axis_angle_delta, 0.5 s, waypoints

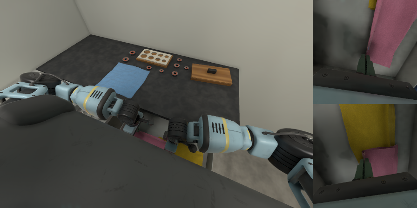R 332 4 686, -1 -1 -100, -100 -2 1, 2. L 331 202 687, -1 -1 -100, -100 0 1, 2. Base. Head 23 57. Camera 192 27 1258, 50 21 -84, 39 -92 0

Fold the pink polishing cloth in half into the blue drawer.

right position: 0.0 0.0 0.0; rotation: 0.27 -0.62 -0.74 0.5; gripper: 1.7
left position: 0.0 0.0 0.0; gripper: 1.7
base: 0.0 0.0 0.0
